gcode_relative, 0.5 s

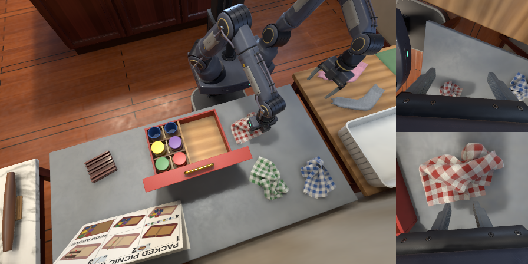R 493 -71 876, 0 0 -100, -1 100 0, 42. L 421 225 990, 0 -21 -98, 96 26 -5, 100. Base. Camera 759 -421 1730, -37 10 -93, 29 96 -2

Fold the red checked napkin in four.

T1 G91 G1 X6.0 Y-1.7 Z-42.2 A0.0 B0.0 C0.0 S28.3
